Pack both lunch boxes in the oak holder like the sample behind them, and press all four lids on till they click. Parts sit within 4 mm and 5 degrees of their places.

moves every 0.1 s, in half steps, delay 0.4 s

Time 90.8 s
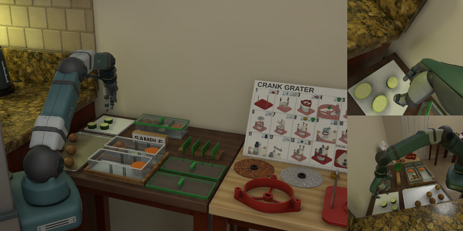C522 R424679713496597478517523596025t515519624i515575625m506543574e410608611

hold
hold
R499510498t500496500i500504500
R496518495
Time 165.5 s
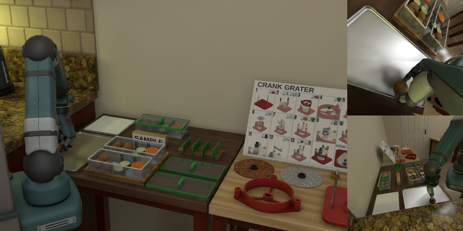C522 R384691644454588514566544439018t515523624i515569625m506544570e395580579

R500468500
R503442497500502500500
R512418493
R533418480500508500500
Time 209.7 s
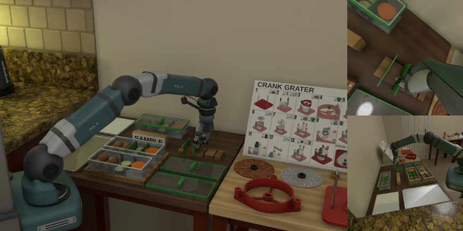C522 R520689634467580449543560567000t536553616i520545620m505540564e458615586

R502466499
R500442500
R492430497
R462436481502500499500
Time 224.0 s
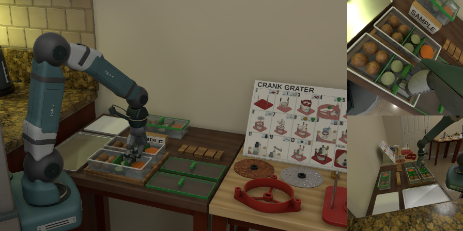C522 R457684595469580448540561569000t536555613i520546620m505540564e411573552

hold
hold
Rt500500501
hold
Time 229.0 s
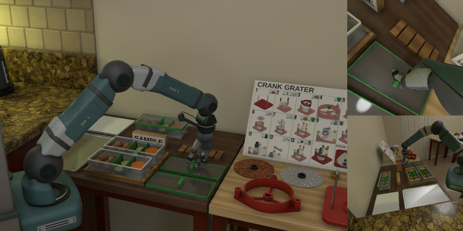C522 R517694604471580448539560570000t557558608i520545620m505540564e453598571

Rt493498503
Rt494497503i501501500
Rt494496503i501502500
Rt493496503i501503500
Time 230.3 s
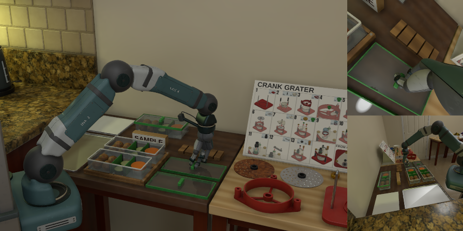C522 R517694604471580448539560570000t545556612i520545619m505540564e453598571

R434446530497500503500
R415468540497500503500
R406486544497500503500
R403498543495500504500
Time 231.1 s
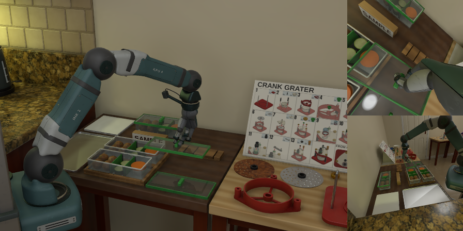C522 R497675613469578446538562569000t545556612i520545619m505540564e437586570

R410500540494500502500
R429500532
R449500524
R472500512498500501500
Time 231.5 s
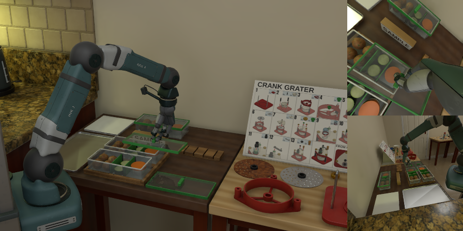C522 R479675621467576444537565567000t545556612i520545619m505540564e430583571

hold
hold
hold
hold
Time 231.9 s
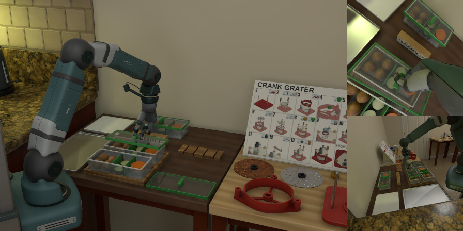C522 R462675629467574442536567565000t545556612i520545619m505540564e423582573

hold
R500508500504502498500
R499514498505504496500
R499516498
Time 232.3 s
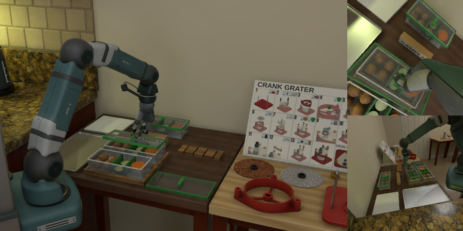C522 R462675629466574442536567565000t545556612i520545619m505540564e423582573

R500514500
R500512500502500499500
R500508500
R498504496
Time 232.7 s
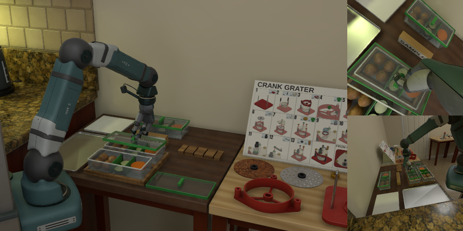C522 R462677629466576444538565566000t545556612i520545619m505540564e423581573

R498502494502498499500
R497502493507498495500
R498504494511500491500
R498506496510500492500
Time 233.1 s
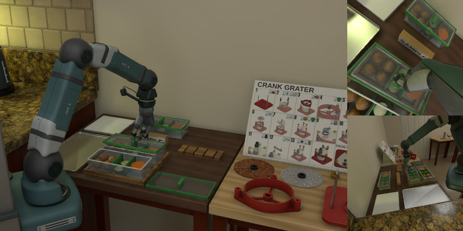C522 R462679629467576445538565566000t545556612i520545619m505540564e423582573

R500504500507500495500
hold
hold
R500500500
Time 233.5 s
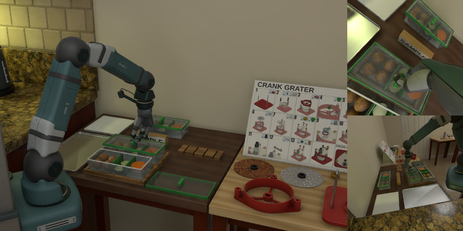C522 R462680628470581449540559570000t545556612i520545619m505540564e421580571

hold
hold
R500508500
R500516500
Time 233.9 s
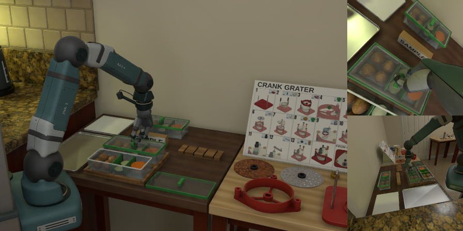C522 R462681628472582450541557571000t545556612i520545619m505540564e420579569

R500522500
R499526498
R499532498
R498538496
hold
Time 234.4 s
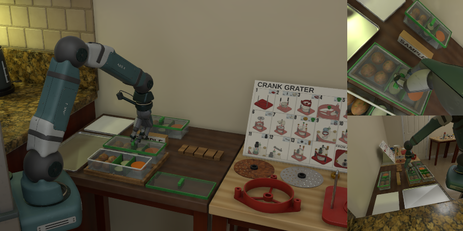C522 R462681628472582450541557571000t546555613i520543618m505540564e420579570

hold
R495526489t496504501
R496516491t497503501
R497506493
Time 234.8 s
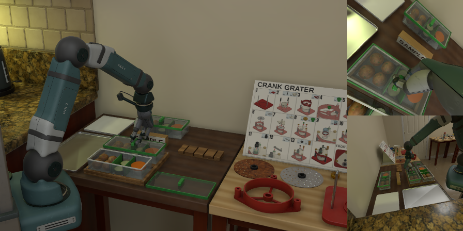C522 R462682629472583451542556571000t546549614i520544618m505540564e421580571

R498498494
R498496494
hold
Ri500499499
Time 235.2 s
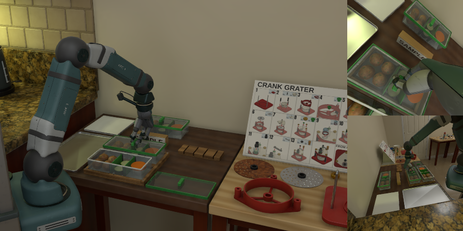C522 R462682629472582451542557571000t545550614i520545619m505540564e421580571

hold
Rt500507497i500501500
Rt499509497
Rt499509497
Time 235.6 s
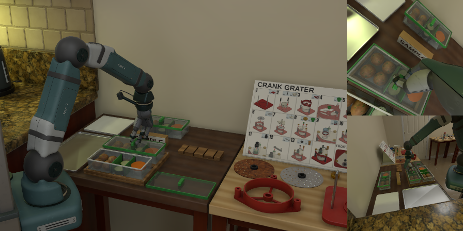C522 R462681628471582450541557571000t546552614i521548620m505540564e421580570

Rt499508496
Rt499506497
Rt499503499i500501500
Rt499500500
Rt500497501
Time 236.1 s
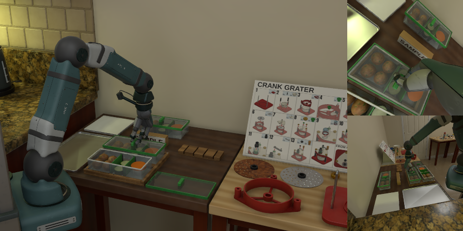C522 R462681628472582450541557571000t547557612i520549620m505540564e420579570

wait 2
Rt499505498
Rt497508495
hold
R501498502t498505497
R503482501t498503497
R508464494t498502498
R526456469
R546464444t500499503
R562480426498500501500
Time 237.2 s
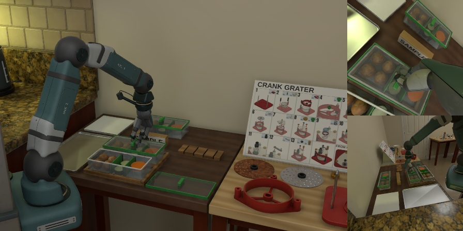C522 R462681628472582450541557571000t547559610i520550620m505540564e420580570

R569492417t502499502
R570498414496500502500
R572500413
R572500413t501500500
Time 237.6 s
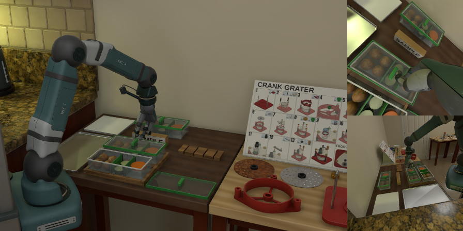C522 R468673620472582450541557571000t545560610i520550620m505540564e420577564

R572500413498498501500t501500500
R572502413t501500500
R570506414
R567518417498500501500t501500500
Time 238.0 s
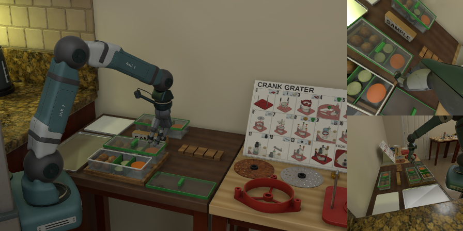C522 R483673602471581449541559570000t547560611i520550620m505540564e424577559

R560534427499500503500
R543546452
R522548475t501500499
R507530491
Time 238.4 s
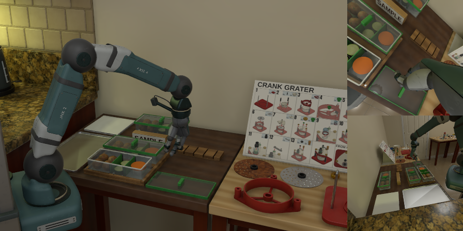C522 R496673586471580448540560569000t548560611i520550620m505540564e429579556

hold
Rt501500500
hold
Rt493500503i500495500
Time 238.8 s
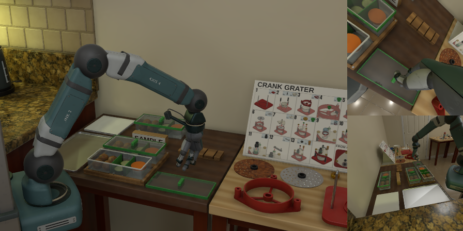C522 R505682575469580448540561569000t549560610i520550620m505540564e439583555

Rt501500500
Rt502500499
Rt502500499
Rt501500499
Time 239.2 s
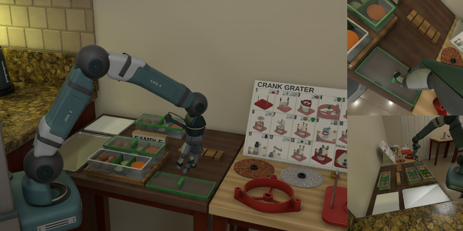C522 R505683575470580448540560569000t550560610i520550620m505540564e438583555

hold
hold
Rt501500500
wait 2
Rt498500501
Rt501501500
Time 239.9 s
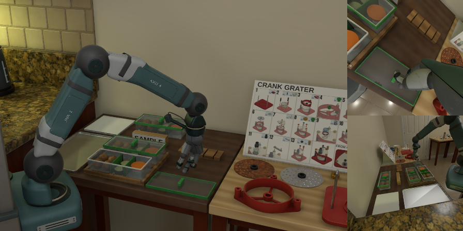C522 R505683575470580448540560569000t550560610i520545620m505540564e438583555

hold
hold
Rt501500499
Rt501500499
hold
hold
Rt501500500
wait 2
R502516499t500497502
R503534501
R501542502500498500500t500497502
R498540501t500498501
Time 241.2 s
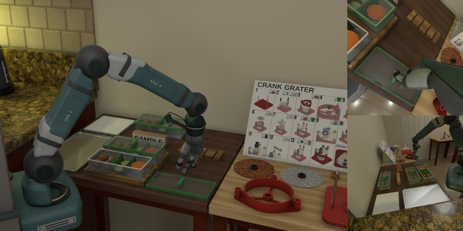C522 R505683575470580448540560569000t553560609i520545620m505540564e438583555

R498534501t500498501
R498528501
R498516501
hold
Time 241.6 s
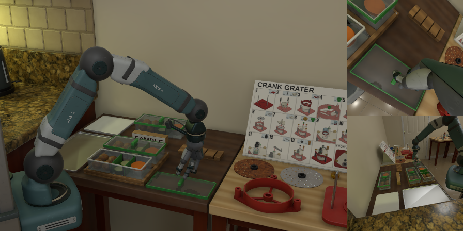C522 R506689575470580447539560569000t553558611i520545620m505540564e441584556

hold
hold
Rt493499503
hold
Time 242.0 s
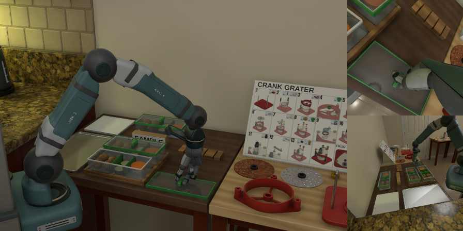C522 R505694575470580448539560570000t553556611i520545620m505540564e443586557

Rt493499503
Rt493497503
Rt493496503i500500499
Rt493496503
Rt493496503i500501500
Rt493496503
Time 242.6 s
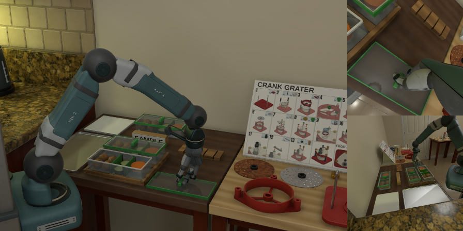C522 R505694575470580448539560570000t547555614i520545620m505540564e443586557

Ri501502501
hold
hold
R500484500
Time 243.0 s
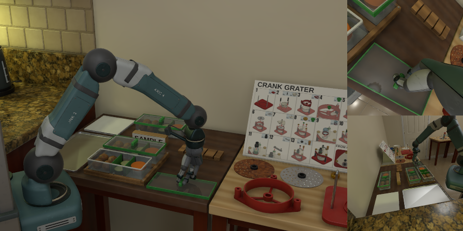C522 R505694575470580448539560570000t545553615i520545619m505540564e443586557

R500466500
R498440501
R491422504
R464426517
R435446532499500503500
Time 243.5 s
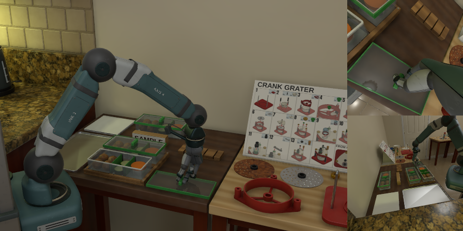C522 R505691575470580448539560570000t546552615i521545619m505540564e442585556

R416470542498500505500
R408488545496500506500
R404498545496500506500
R404500545496502506500
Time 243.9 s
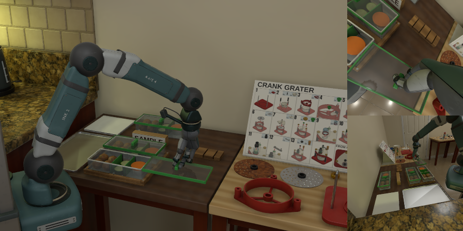C522 R500678577471580448539560570000t546552615i521545619m505540564e435581555

R404500545495502504500
R404502545495500504500
R406502544
R411502542494500502500
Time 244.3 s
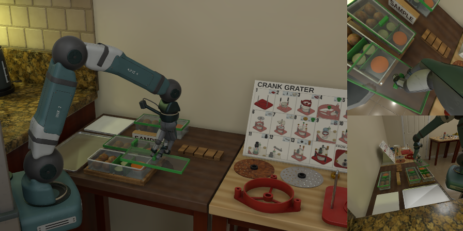C522 R481675587468578446537563568000t546552615i521545619m505540564e423576554

R427500533
R449502524496502502500
R474500511
hold
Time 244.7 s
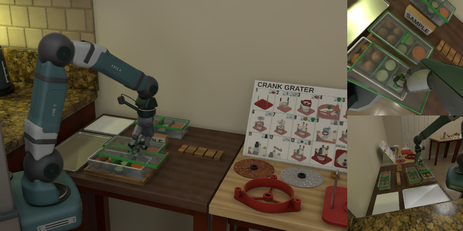C522 R460675597466576444536565567000t546552615i521545619m505540564e414574554

R502500499
hold
hold
hold
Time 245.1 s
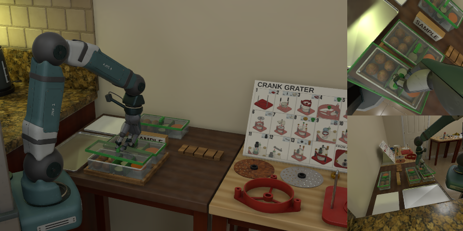C522 R451675601465574442535567565000t546552615i521545619m505540564e410573553

R502502499500506500500
R504506498500512500500
R501508497
R499510498
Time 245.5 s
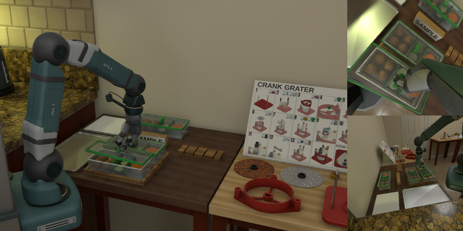C522 R451675601465574442535567565000t546552615i521545619m505540564e410573554

R498512501502500499500
R499514503502498499500
R498512501
R498510501500496500500
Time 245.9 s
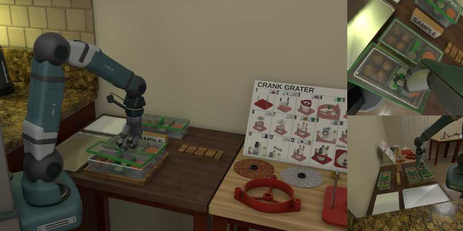C522 R451676601462574444539567563000t546552615i521545619m505540564e410573554

R498506496
R498504494
R497504493507500495500
R498504494511500489500
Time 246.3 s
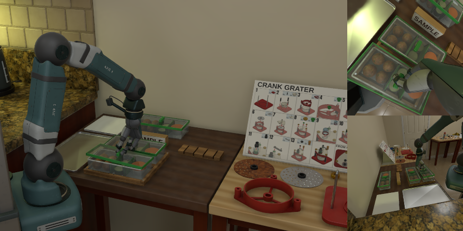C522 R451679601464574444538567564000t546552615i521545619m505540564e411574555

R499504498511500491500
R500504500507500495500
hold
hold
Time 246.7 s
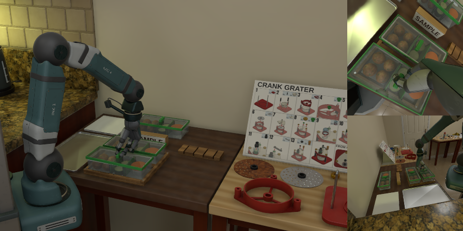C522 R450680600467578447540563567000t546552615i521545619m505540564e409573552

hold
R500510500
R500518500
R500524500500500500500
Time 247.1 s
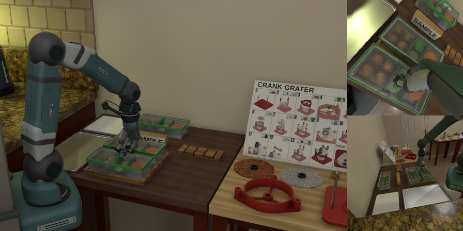C522 R450681600469580449542560568000t546552615i521545619m505540564e408573551

R499530498t494500502i500503502
R498530494i500504502
R494526492i500504502
R494512492i500505502
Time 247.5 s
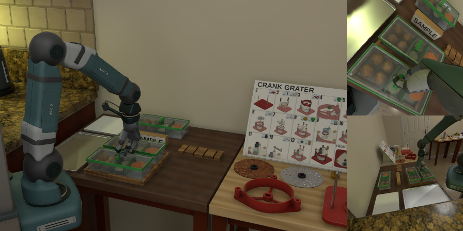C522 R451682601469580449542559568000t546548616i521543618m505540564e409573552

R495498493t496505500
R498496494t497502500
Ri500498500
hold
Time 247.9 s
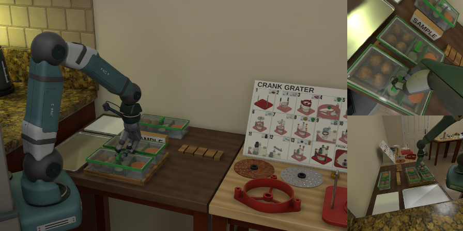C522 R451682601469580449542560568000t546546617i520545619m505540564e409573553

hold
Rt500508497i500496499
Ri500496498
Rt500509497
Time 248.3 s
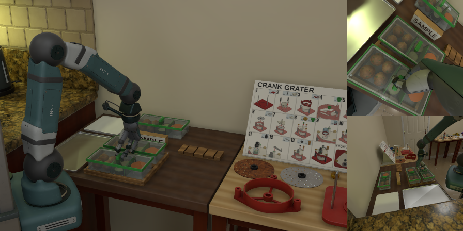C522 R451682601469580449542560568000t546548616i520547620m505540564e408573552

Rt499509497i500498499
Rt499509497i500499499
hold
R498502501i499500499
Rt499508497i499498499
